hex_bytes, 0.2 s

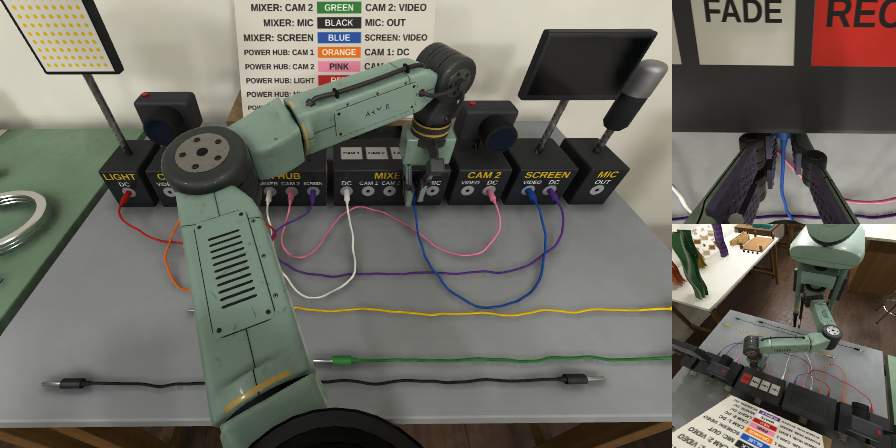R 160 443 517, 0 100 5, 100 0 2, 13. Base. Head 0 46. Camera 1322, 0 72 70, 100 0 0

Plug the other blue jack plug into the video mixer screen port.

8047FE807800800800CF7800800800800800
